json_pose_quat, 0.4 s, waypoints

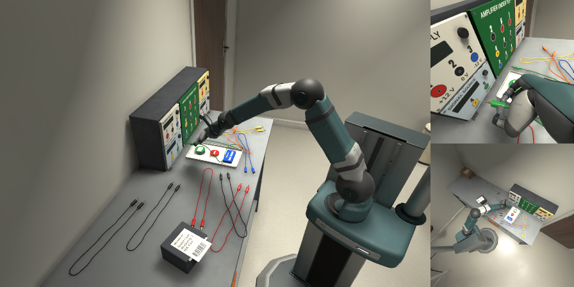R 171 -659 133, 64 -37 -67, -73 -56 -39, 2, tips 18 34 106, 19 57 109, 7 45 63. Base. Camera 828 100 857, -59 -56 -58, -69 73 0
{"arm": {"position": [0.171, -0.659, 0.133], "rotation": [0.007, -0.785, 0.469, -0.404], "gripper": 0.002, "thumb": [0.018, 0.034, 0.106], "index": [0.019, 0.057, 0.109], "middle": [0.007, 0.045, 0.063]}, "base": [0.000, 0.000, 0.000]}

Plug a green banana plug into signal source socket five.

{"arm": {"position": [0.162, -0.661, 0.132], "rotation": [0.002, -0.783, 0.473, -0.403], "gripper": 0.000, "thumb": [0.019, 0.038, 0.104], "index": [0.019, 0.051, 0.106]}}
